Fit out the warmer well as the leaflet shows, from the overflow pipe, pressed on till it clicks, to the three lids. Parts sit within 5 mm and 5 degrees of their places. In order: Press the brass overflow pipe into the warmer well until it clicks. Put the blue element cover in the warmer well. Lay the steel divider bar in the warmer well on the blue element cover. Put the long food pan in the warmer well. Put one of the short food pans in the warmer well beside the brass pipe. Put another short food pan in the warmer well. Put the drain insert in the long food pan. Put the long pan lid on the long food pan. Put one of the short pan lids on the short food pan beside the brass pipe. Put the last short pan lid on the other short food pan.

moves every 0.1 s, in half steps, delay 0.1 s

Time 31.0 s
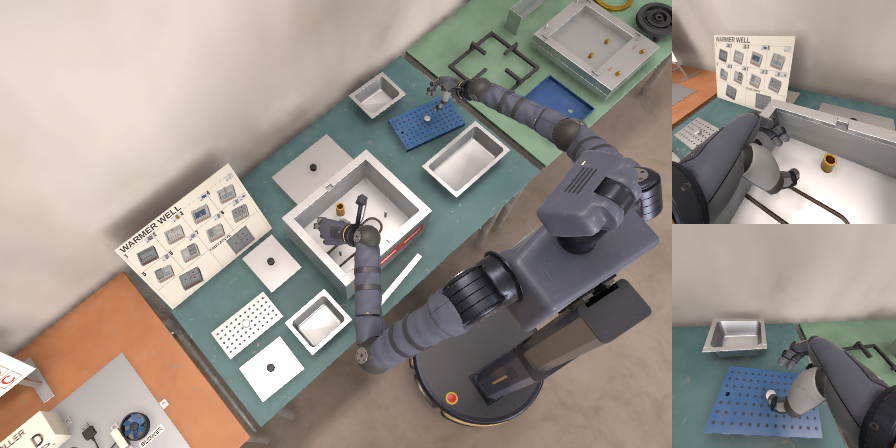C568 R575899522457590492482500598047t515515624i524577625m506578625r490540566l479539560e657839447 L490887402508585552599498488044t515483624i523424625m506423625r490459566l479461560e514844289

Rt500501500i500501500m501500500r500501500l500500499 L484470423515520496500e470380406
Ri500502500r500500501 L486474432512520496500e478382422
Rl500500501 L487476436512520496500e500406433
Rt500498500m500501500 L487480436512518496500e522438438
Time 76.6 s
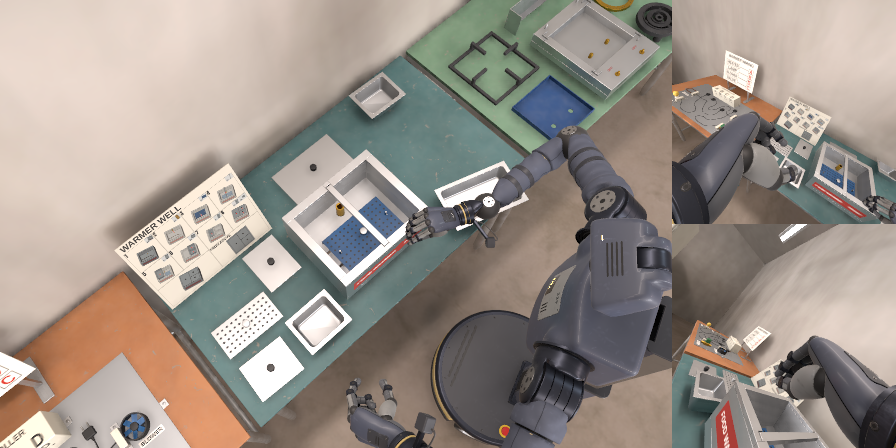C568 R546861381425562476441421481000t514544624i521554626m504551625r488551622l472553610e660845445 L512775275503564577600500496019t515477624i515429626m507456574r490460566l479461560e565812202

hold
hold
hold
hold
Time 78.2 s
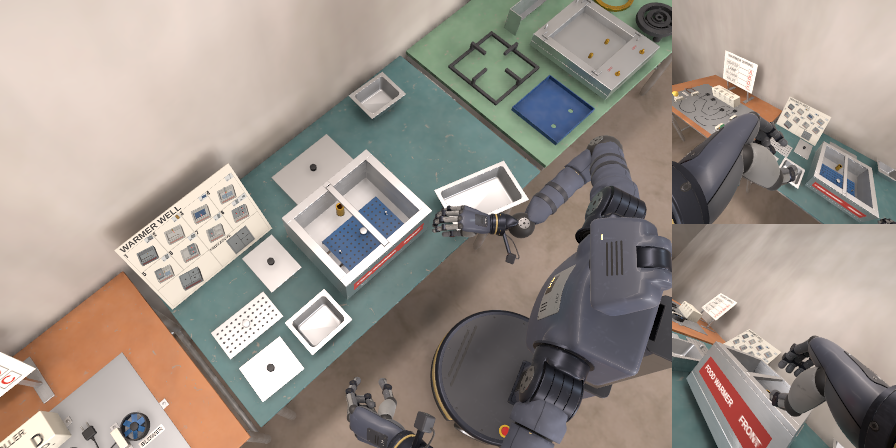C568 R572878395422562512439421509036t515521624i521572625m504573625r487573621l473575609e686849437 L513775275503564577600500496019t515477624i515429626m507456574r490460566l479461560e565812202

R568548533500538500500
R566548531502538499500
R565548530502538499500
R565548530500536500500
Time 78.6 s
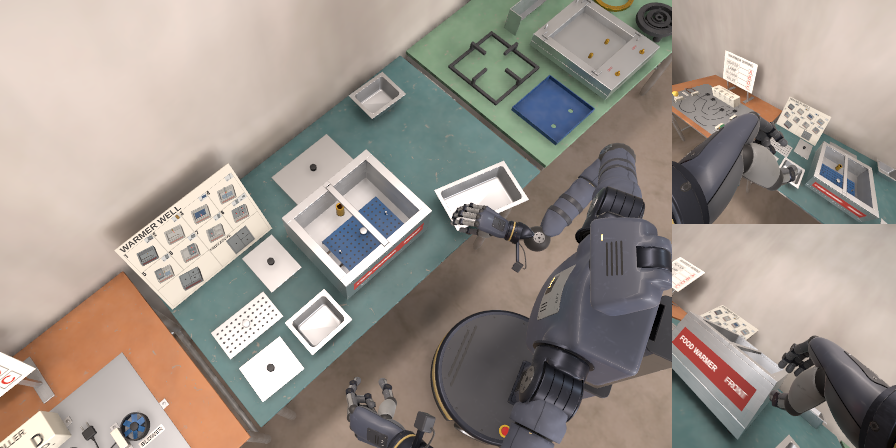C568 R587888402428561533444421525036t515521624i521572625m504573625r487573621l472575609e693852431 L513775275503564577600500496019t515477624i515429626m507456574r490460566l479461560e565812202

R564548528500536500500
R563546527500538500500
R561546525500538500500e512526467
R559546525502538499500
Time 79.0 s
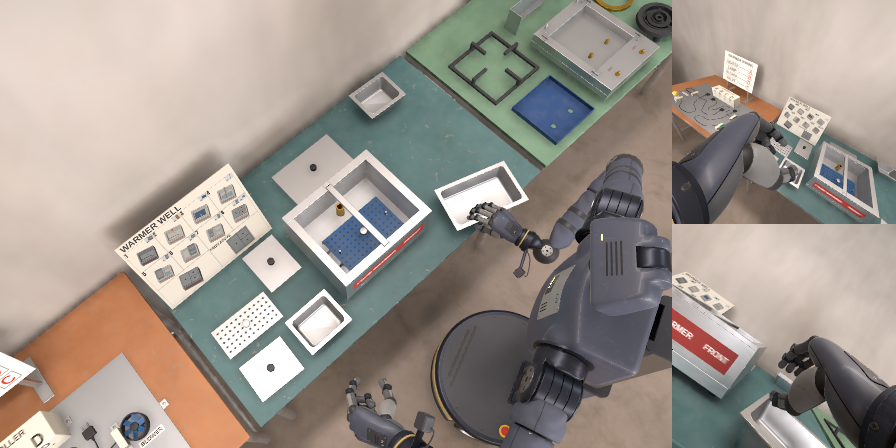C568 R601897409439561550453421539036t515521624i521572625m504573625r487573621l472575609e698856425 L513775275503564577600500496019t515477624i515429626m507456574r490460566l479461560e565812202

R556546524502538499500
R556544522499538498500
R553542519499538498500
R548540515500536500500e509528451
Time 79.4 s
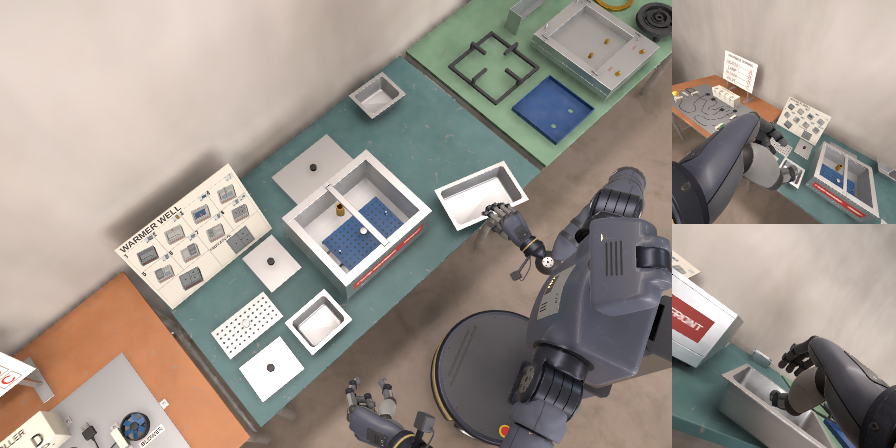C568 R614907415455562565465421551036t515521624i521572625m504573625r487573621l472575609e700862416 L513775275503564577600500496019t515477624i515429626m507456574r490460566l479461560e565812202

R536532510500528500500e514524447
R523522507500520500500e518518452
R514512504500512500500e515510465
R507506502e510504477
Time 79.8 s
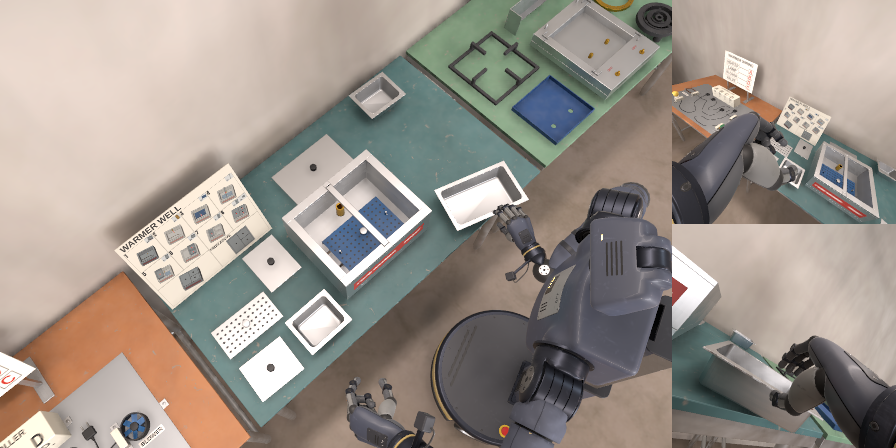C568 R622913417468561572475421556036t515521624i521572625m504573625r487573621l472575609e703866407 L513775275503564577600500496019t515477624i515429626m507456574r490460566l479461560e565812202

Re506502488
hold
hold
hold
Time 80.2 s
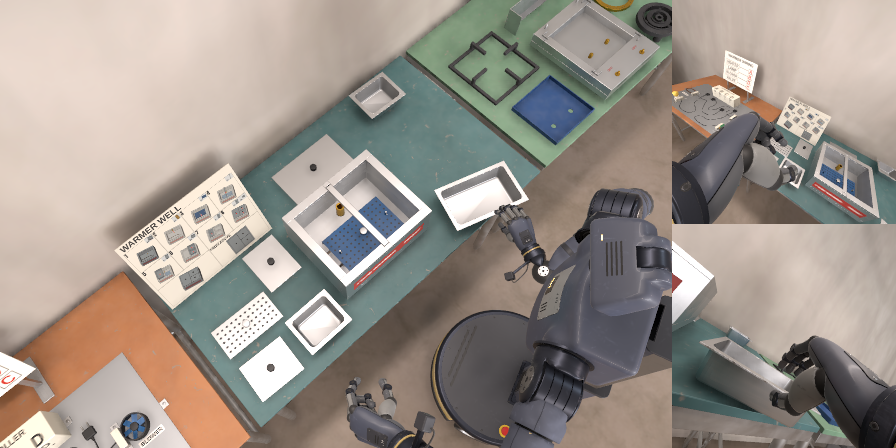C568 R622913417468561572476421556036t515521624i521572625m504573625r487573621l472575609e704866405 L513775275503564577600500496019t515477624i515429626m507456574r490460566l479461560e565812202

hold
hold
R501500502
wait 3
R494512512
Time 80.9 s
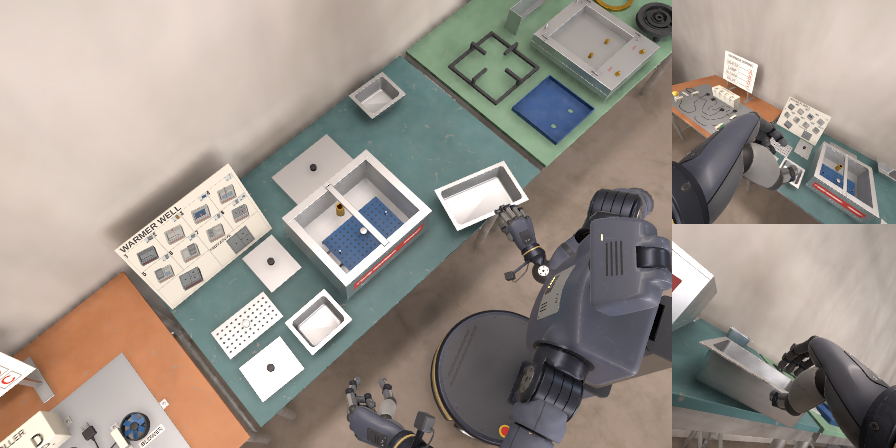C568 R622913417468561572476421556036t515521624i521572625m504573625r487573621l472575609e704866406 L513775275503564577600500496019t515477624i515429626m507456574r490460566l479461560e565812202

R490522523
R487528528500502497500
R485528530t500504500i500496500m500496500r500496500l500496500
R489526527500500500500t500505500r500495500l500495500
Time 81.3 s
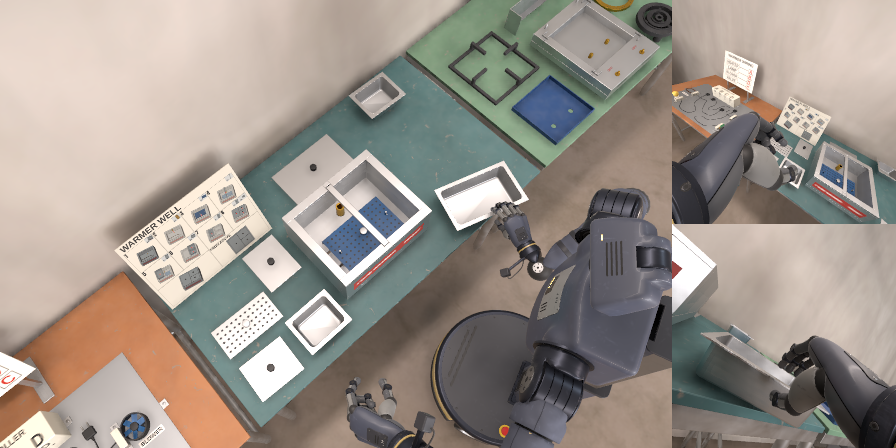C568 R620919423470562573475421556035t515522624i521571625m504572625r487572621l472574609e701867406 L513775275503564577600500496019t515477624i515429626m507456574r490460566l479461560e565812202

R492518522i500496500m500495500r500495500l500495500
R497510513t500504500i500496500m500495500r500495500l500495500
R498504504t500504500i500496500m500495500r500495500l500495500
Ri500495500m500495500r500495500l500495500
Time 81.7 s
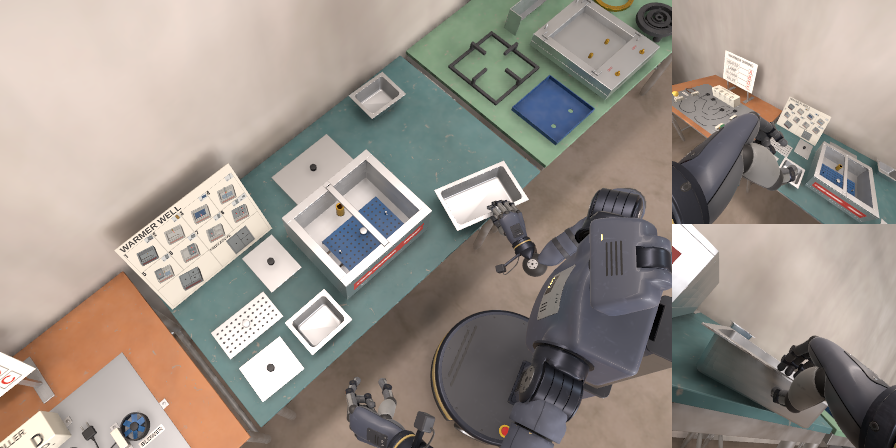C568 R618921426469561573476421556023t515528624i521565625m504565625r487565621l472567609e700868407 L513775275503564577600500496019t515477624i515429626m507456574r490460566l479461560e565812202

Rt500504500i500495500m500495500r500495500l500495500
Rt500504500i500495500m500495500r500495500l500495500
Rt500504500i500495500m500495500r500495500l500495500
Rt500504500i500495500m500495500r500495500l500495500
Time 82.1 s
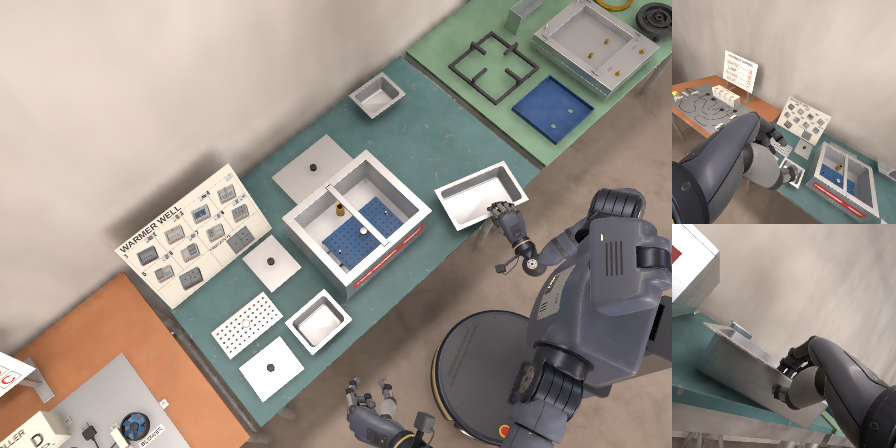C568 R618921426469561573476421556013t515532624i521560625m504560625r487560622l472561609e700868407 L513775275503564577600500496019t515477624i515429626m507456574r490460566l479461560e565812202

Rt500504500i500495500m500495500r501500500l500495500
Rt500504500i500495500m500495500r500501500l500495500
Rt500499500i500500499m500495500l500496500
Rt500508498i499494498m500498499r500498499l500498500
Rt502523491i499487495m500495497r500496499l501498499
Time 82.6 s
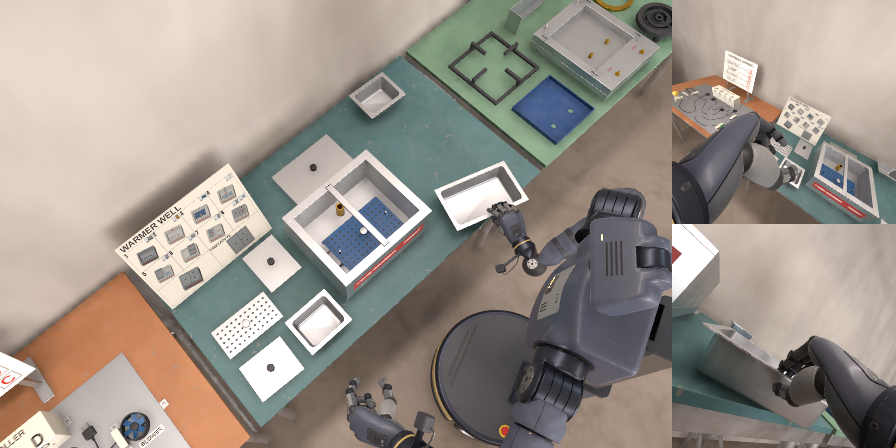C568 R618921426469561573475421556007t515533625i521557626m504554626r487560622l472555610e700868407 L513775275503564577600500496019t515477624i515429626m507456574r490460566l479461560e565812202

R502496499t504536482i499480491m501492494r501495498l501497499
R500478500t505536481i498479490m501490494r501495498
R497454503501498502500t505533483i500477490m501489494r501494498
R486426508501492502500i502477490m500489494r500496499
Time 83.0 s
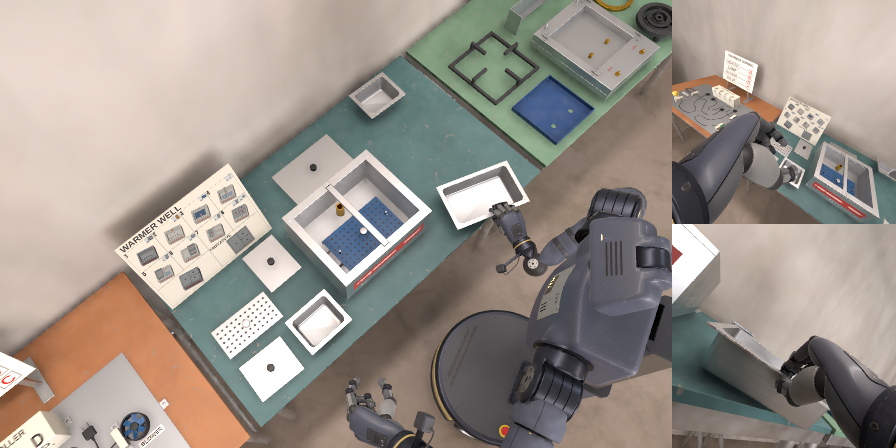C568 R618919426469562572475422557000t515541622i520555625m505554625r488556621l473553609e701866408 L513775275503564577600500496019t515477624i515429626m507456574r490460566l479461560e565812202

R476404514501486502500t503530484i498478489m500489494l499499500e511454555
R465394518501482502500r500497499e504446566
R461394519503478500500
R454396516504474502500r500497499l500499500
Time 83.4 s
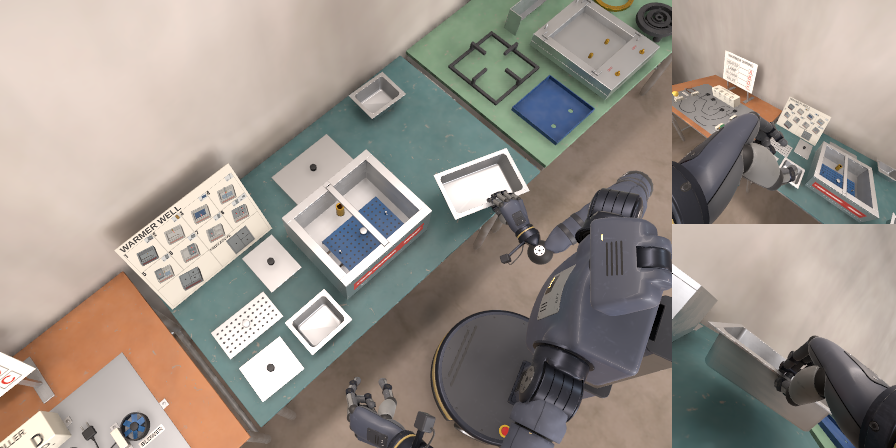C568 R612899429462563568469422555000t516540623i519555625m505553625r488555621l472552609e703855421 L513775275503564577600500496019t515477624i515429626m507456574r490460566l479461560e565812202

R449400516503470503500
R440404515503468503500
R434410514501466502500
R429420511501462502500
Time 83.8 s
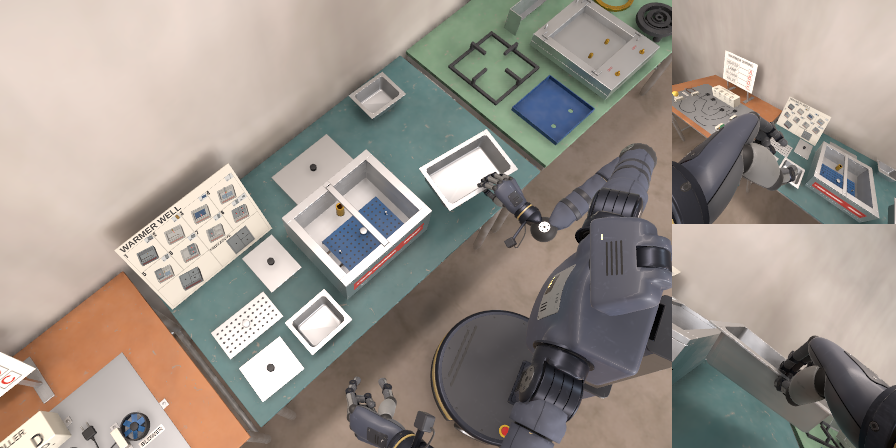C568 R600878432447562558458422546000t516540623i519555625m505553625r487554621l472551609e700840435 L513775275503564577600500496019t515477624i515429626m507456574r490460566l479461560e565812202

R427432508501462502500
R427444505503462503500
R426452503503462503500
R423462500501460502500
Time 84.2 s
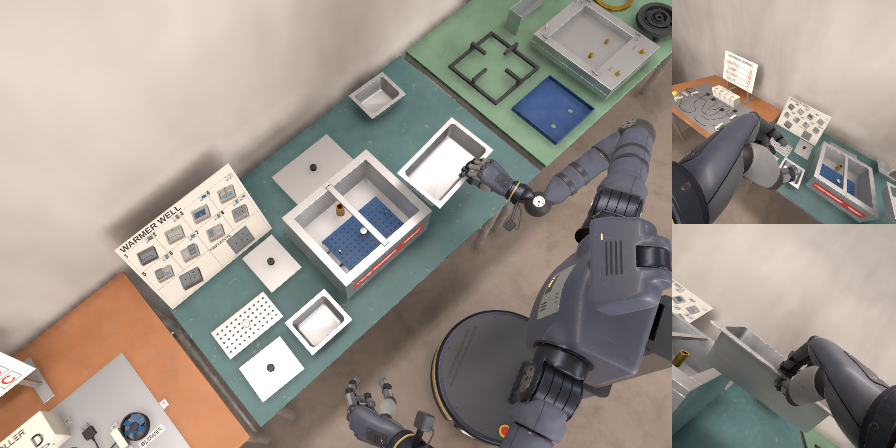C568 R584865433433562541447422532000t516540623i519555625m505553625r487554621l472551609e696829443 L512775275503564577600500496019t515477624i515429626m507456574r490460566l479461560e565812202

R422470499501460502500
R422478496500462503500e473514509
R421484494500462503500e467532504
R420490493500462503500e459546500
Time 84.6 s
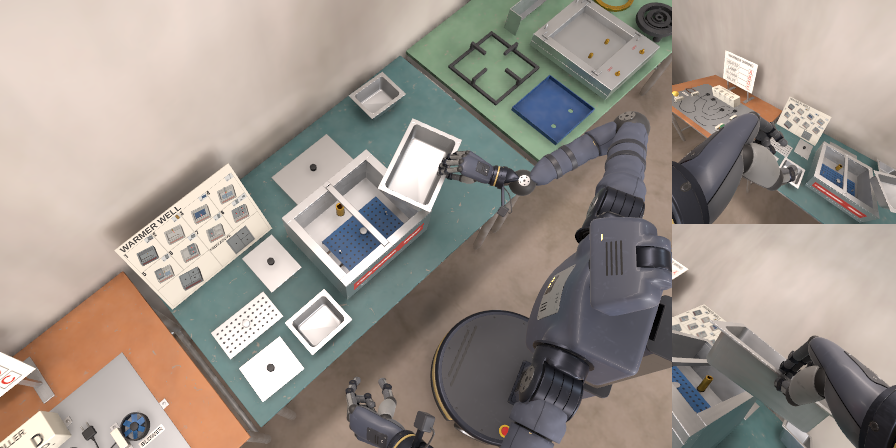C568 R566859431425562521440422516000t516540623i519555625m505553625r487554621l472551609e690831445 L513775275503564577600500496019t515477624i515429626m507456574r490460566l479461560e565812202

R417496490500462503500t502530484i500478489l500499500e449554497
R416502488500462503500e438562493
R415508487500460503500
R415512484498460501500
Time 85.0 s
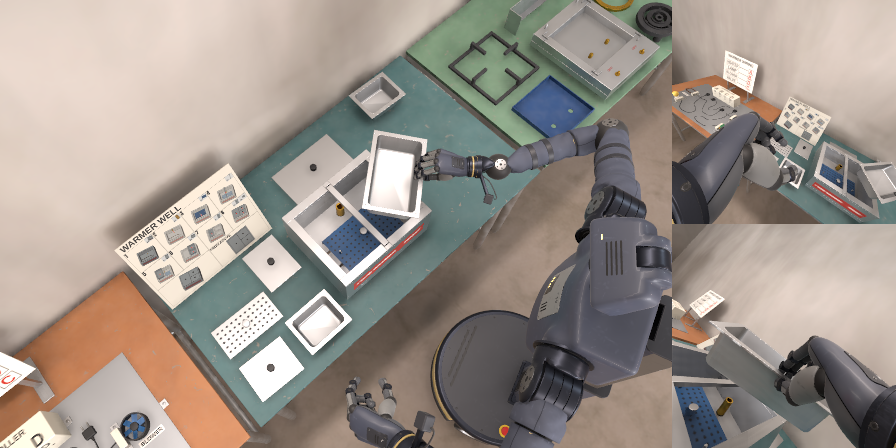C568 R549859428422562499438422498000t516540623i521554625m505553625r487554621l472551609e677842444 L513775275503564577600500496019t515477624i515429626m507456574r490460566l479461560e565812202

R414516482498462501500
R412518481500462503500
R413522478500462503500
R412526476498462501500
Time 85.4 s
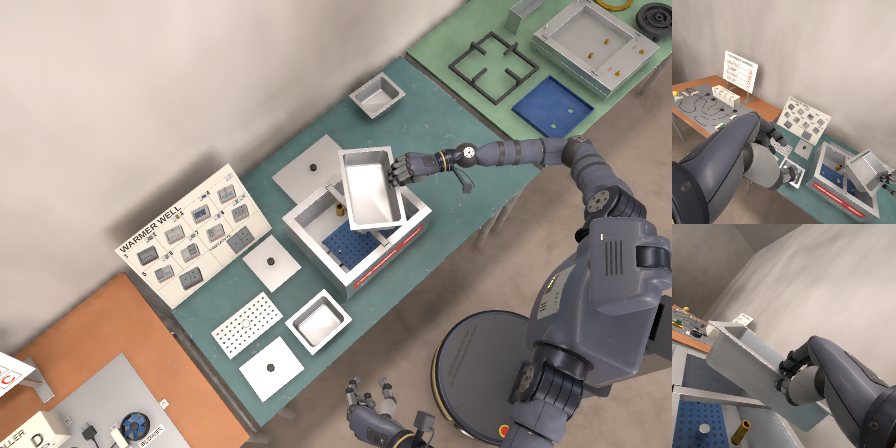C568 R531863423425562476441422480000t516540623i521554625m505553625r487554621l472551609e656856438 L513775275503564577600500496019t515477624i515429626m507456574r490460566l479461560e565812202

R413528475498462501500
R417528474498464501500
R424528476500466503500
R440522479501474502500
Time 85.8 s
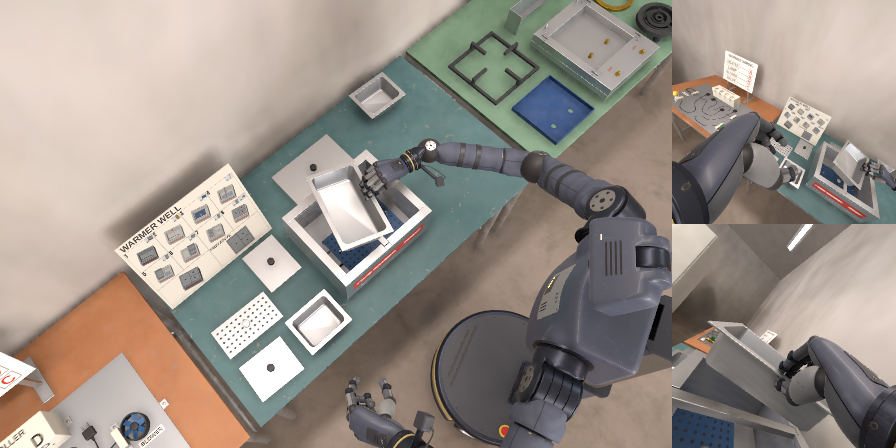C568 R513870418435562456449421465000t516540623i521554625m505553625r487554621l472551609e627856430 L512775275503564577600500496019t515477624i515429626m507456574r490460566l479461560e565812202

R457514486500482500500t501529485l500498499
R478508492500490500500
R492502496
R500498500498498501500
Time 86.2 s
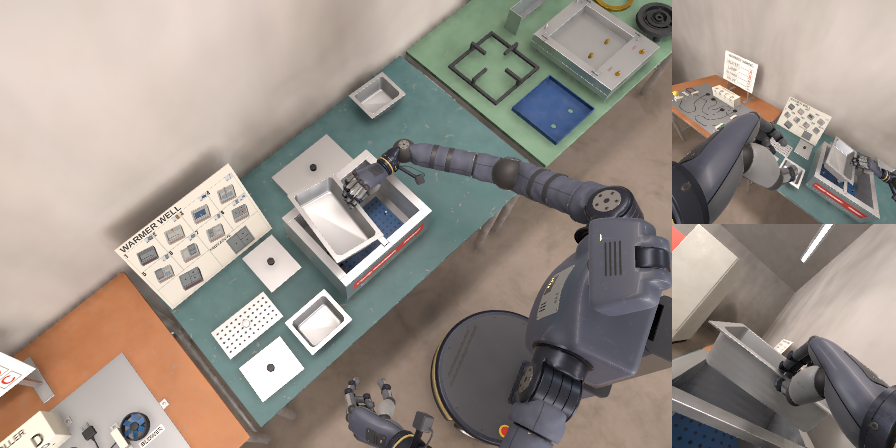C568 R504873414441562449453422459000t516540623i521554625m505552625r487554621l472550609e615851425 L512775275503564577600500496019t515477624i515429626m507456574r490460566l479461560e565812202

hold
hold
hold
R499504498507494499500
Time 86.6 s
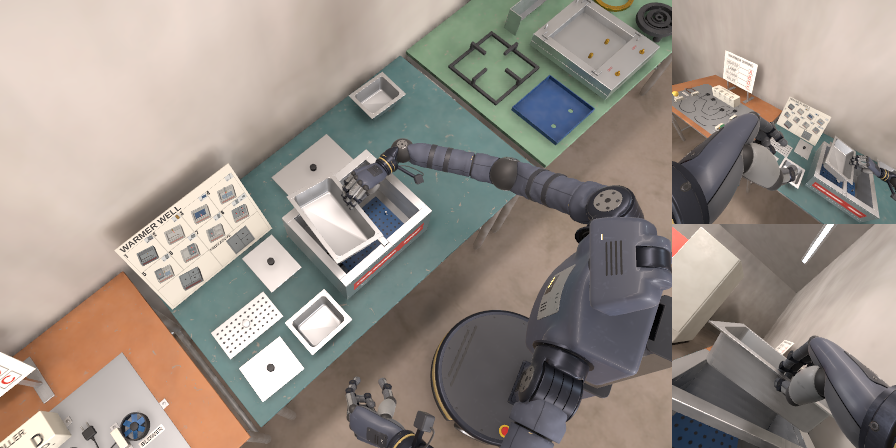C568 R504873414441562448453422459000t516540623i521554625m505552625r487554621l472550609e614851425 L512775275503564577600500496019t515477624i515429626m507456574r490460566l479461560e565812202

R499512498513486494500
R497522497515482493500
R497534497514484492500
R497540497512490490500
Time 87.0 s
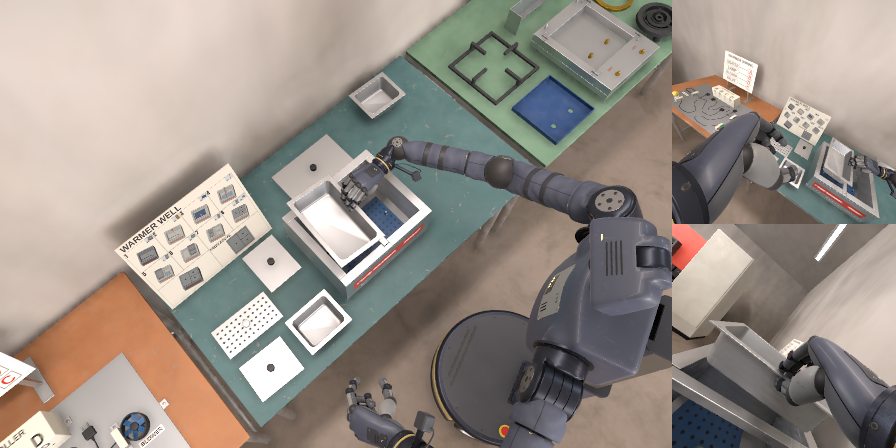C568 R504878414449569449455428447000t516540623i521554625m505552625r487554621l472550609e605843422 L513775275503564577600500496019t515477624i515429626m507456574r490460566l479461560e565812202

R499540498510498490500
R502536499511500488500
R502526499511500488500t500529486m500490494r500499500l502499500
R500512500508500494500
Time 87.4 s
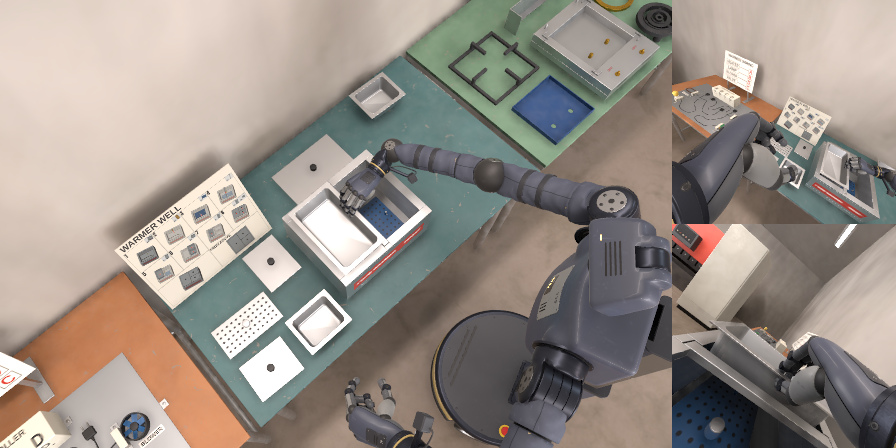C568 R504886414456577453451436441000t516540623i521554625m505552625r487554621l472550609e600840419 L512775275503564577600500496019t515477624i515429626m507456574r490460566l479461560e565812202

R500504500503500497500
Rr501497499l501498499
hold
hold
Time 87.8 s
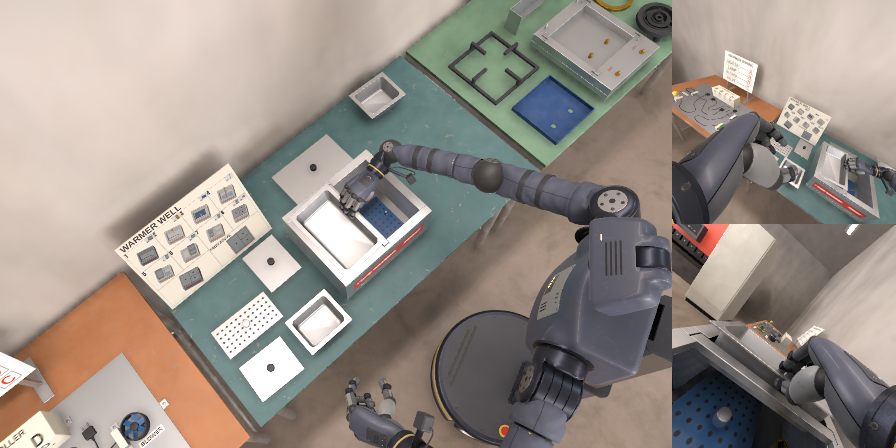C568 R504888414460581457448441438000t516540623i521554625m504552625r488554621l473550609e599839418 L512775275503564577600500496019t515477624i515429626m507456574r490460566l479461560e565812202

hold
hold
R502500499500502500500
R500504497502502499500t500522490i499483493m501493496r500499500l500499500
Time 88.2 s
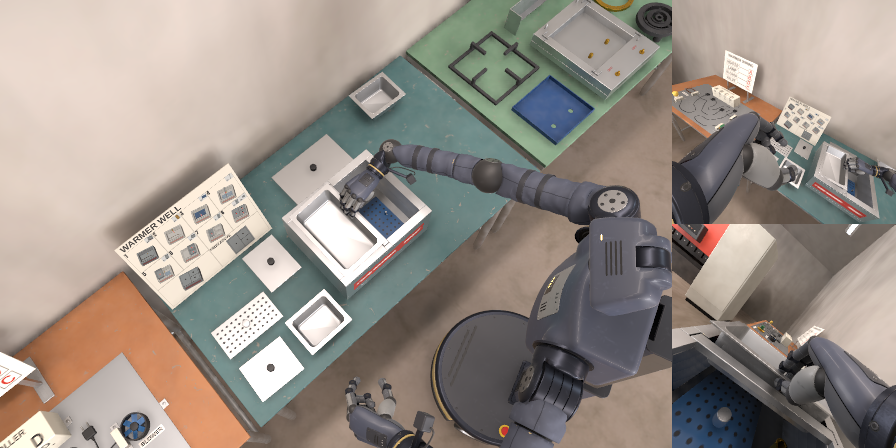C568 R504888413460581457448441438000t516540623i521554625m503552625r488553621l473550609e600840418 L512775275503564577600500496019t515477624i515429626m507456574r490460566l479461560e565812202

R502502499502502499500t500508498i500494498m500497499
R500496500t500499500i500501500m500501500r500501500l500501500
R501494502t500498500i500502500m500502500r500502500l499502500
R503492500t500501499i500499499m500500499r500500499l500501500
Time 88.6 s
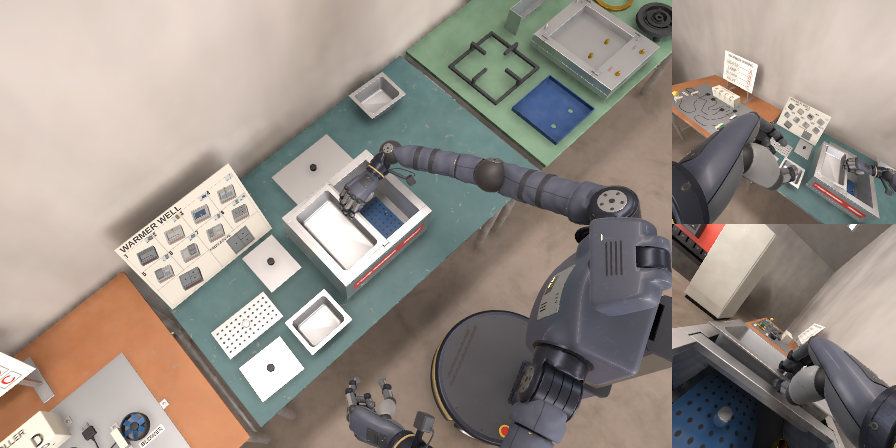C568 R504888413460582458447442438003t516537624i521557626m503554625r488555621l473550609e601841419 L513775275503564577600500496019t515477624i515429626m507456574r490460566l479461560e565812202

R503494500t500501499i500500499m500500499r500501500l500501500
R504494502t500496500i499506500m500507500r500507500l500506500
R504492505t499490500i499512500m500514500r500509500l499516500
R508494507t499489500i500510500r500510500
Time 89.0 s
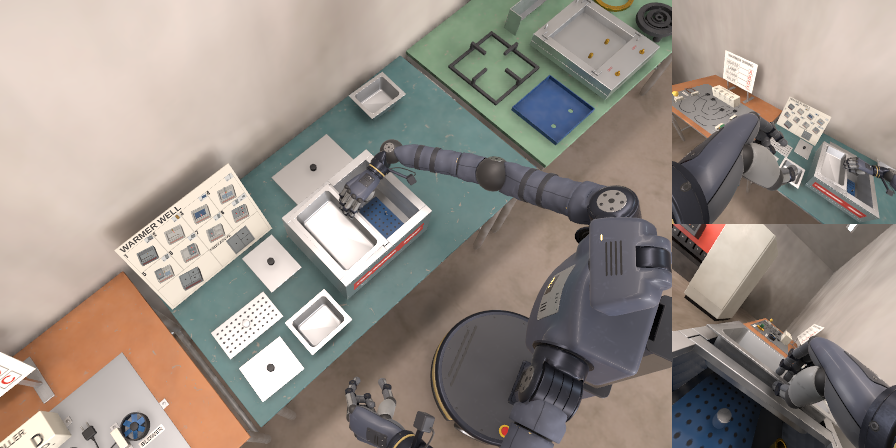C568 R504887414460581458447442438012t516532624i521560625m503558625r488559621l473555609e602842420 L512775275503564577600500496019t515477624i515429626m507456574r490460566l479461560e565812202

R509496508t499492500i500504500m501506500l500509500
R512498508t499495500m501500500l501505500
R508500507i500499500
hold
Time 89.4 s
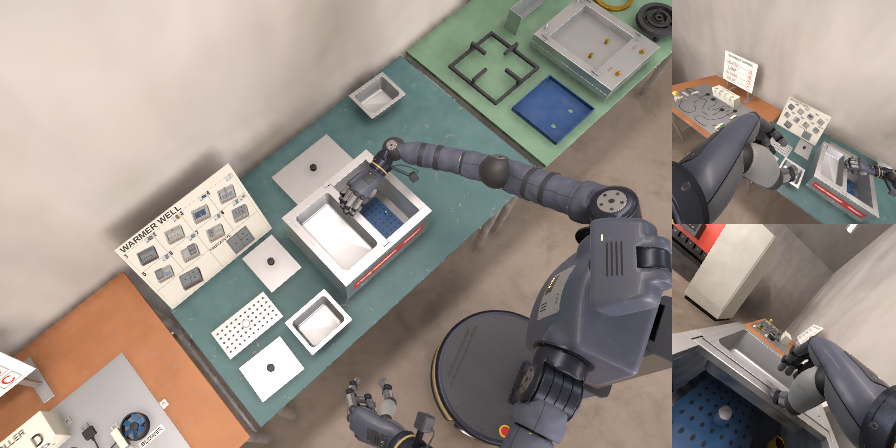C568 R506886415460581458447442438028t515523624i520566625m504566625r488567621l473569609e605843423 L513775275503564577600500496019t515477624i515429626m507456574r490460566l479461560e565812202

Rt500503500
Rt500504500
R502498499t500504500
R502488499t500503500e502492499 L500490500e500490500
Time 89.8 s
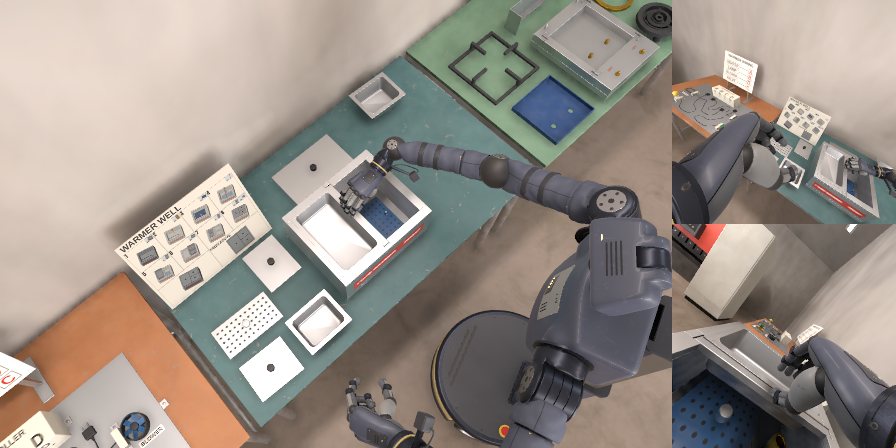C568 R506886415460581458447442438025t515526624i521566625m504566625r488567621l473569609e605843423 L513775275503564577600500496019t515477624i515429626m507456574r490460566l479461560e565812202

R501474502e497476497 L501472502e500474500
R500458500e499460498 L501456502e500458500
R500450500e503456503 L502450499e500450500
R500446500e505456506 L502448499e502446499
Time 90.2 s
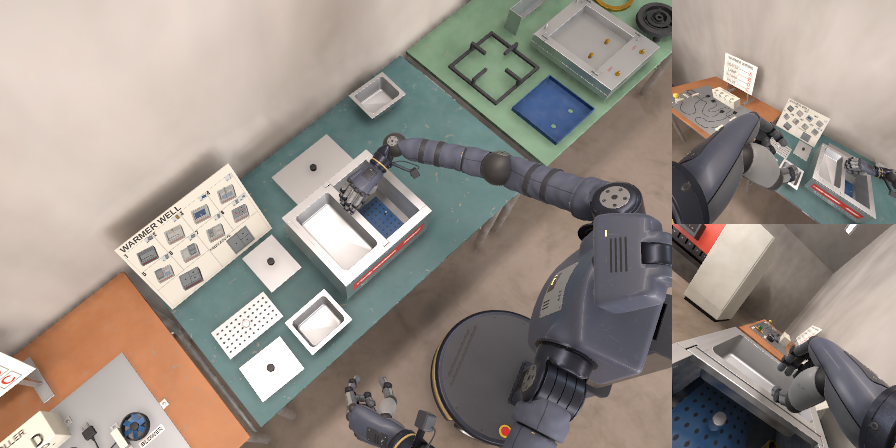C568 R506880415460581458447442438024t515528624i521566625m504566625r488567621l473569609e605838423 L512768275503564577600500496019t515477624i515429626m507456574r490460566l479461560e565807202

R500452500e504458505 L500454500e502454499
R501464502e499460498 L501464502e500464500
R501480502e494466492 L500478500e498482501
L500494500
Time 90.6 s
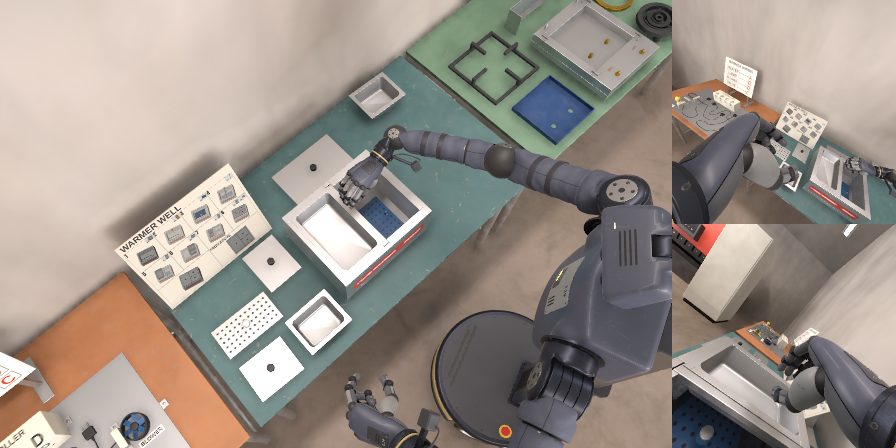C568 R506870416460581458447442438024t515528624i521566625m504566625r488567621l473569609e605827423 L513759275503564577600500496019t515477624i515429626m507456574r490460566l479461560e565796202

hold
hold
R500498500
hold
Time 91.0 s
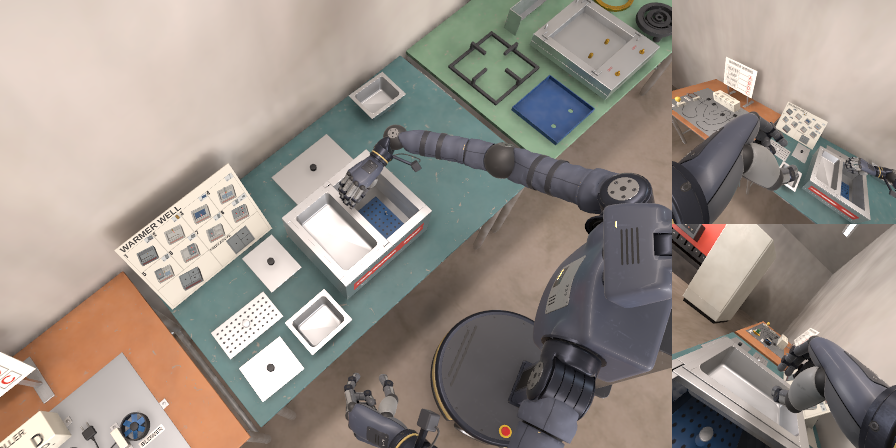C568 R506870415460581458447442438024t515528624i521566625m504566625r488567621l473569609e605827423 L513759275503564577600500496019t515477624i515429626m507456574r490460566l479461560e565796202

B504500500
B514500500
B528500500
B541500499
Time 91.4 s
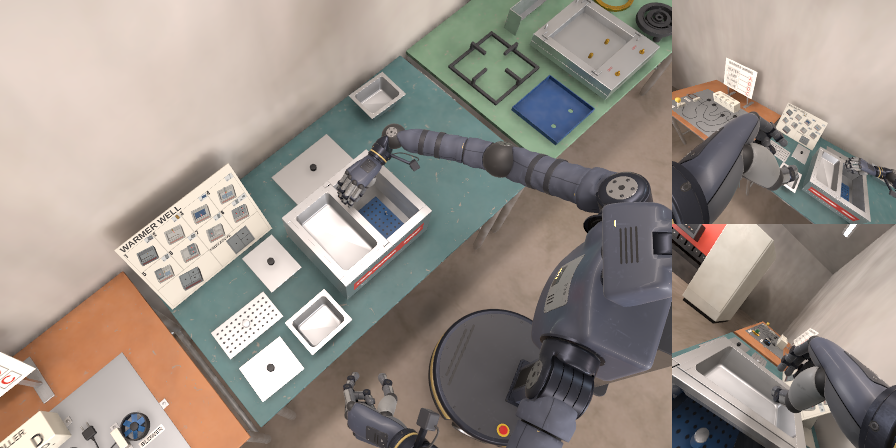C568 R504869416459581458447442438024t515528624i521566625m504566625r488567621l473569609e603827424 L511759275502564577600501496019t515477624i515429626m507456574r490460566l479461560e563796203

B551500498
B558500498
B560500498
B558500499
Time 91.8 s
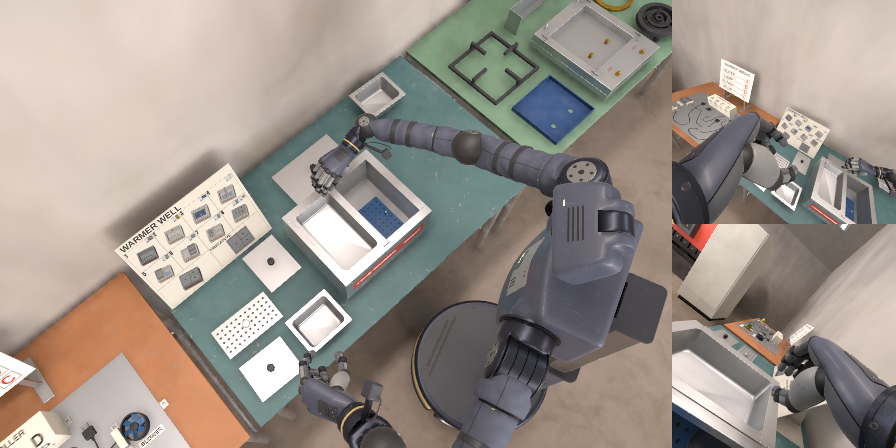C568 R483871428460581458447442438024t515528624i521566625m504566625r488567621l473569609e585827433 L489760287503564577600500496019t515477624i515429626m507456574r490460566l479461560e545796213

B553500499
B544500500
B532500500
B519500500
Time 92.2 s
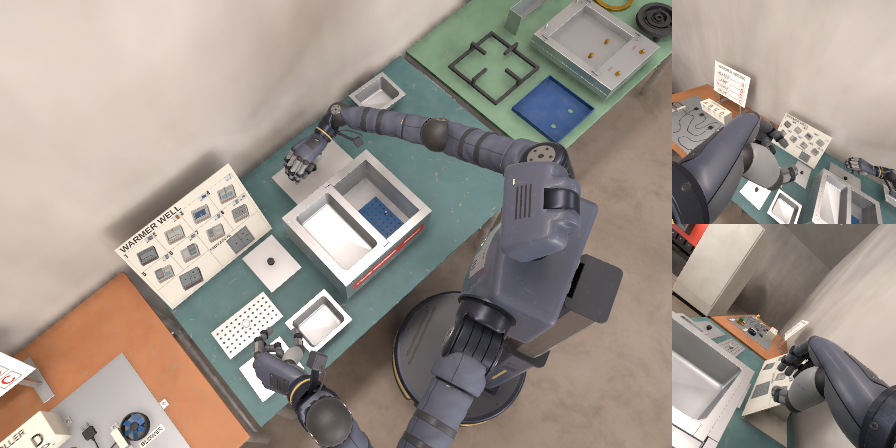C568 R464871438460581458447442439024t515528624i521566625m504566625r488567621l473569609e565827444 L470760297503564576600500496019t515477624i515429626m507456574r490460566l479461560e525796223

hold
hold
hold
hold
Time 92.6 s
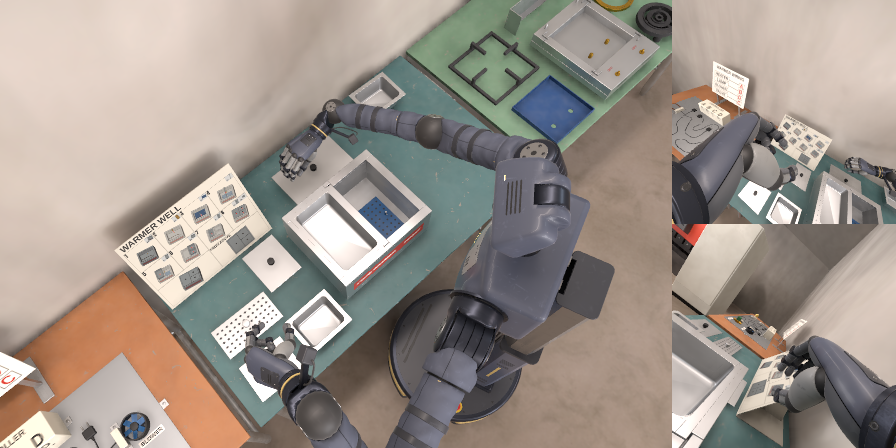C568 R463870439459581458447442439024t515528624i521566625m504566625r488567621l473569609e561827446 L469759298503564577600500495019t515477624i515429626m507456574r490460566l479461560e520796226

hold
hold
hold
hold
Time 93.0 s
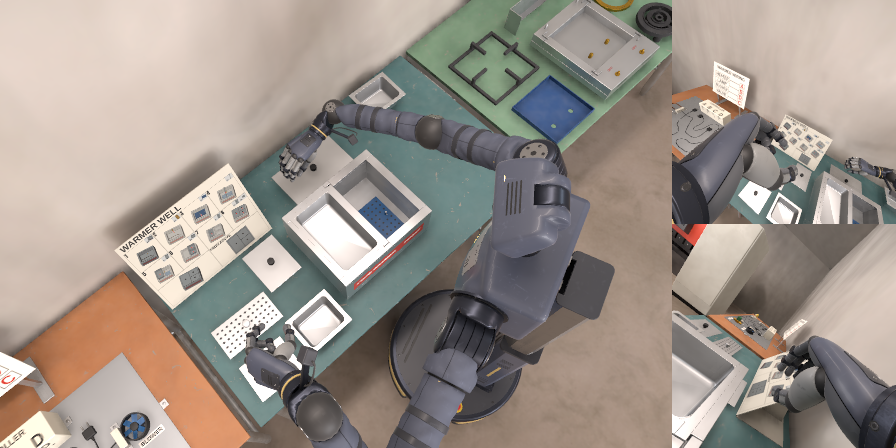C568 R461871439460581458447442439024t515528624i521566625m504566625r488567621l473569609e561827446 L468760298503564577600500496019t515477624i515429626m507456574r490460566l479461560e521796226

hold
hold
hold
Lt500503501i500496501m499500504
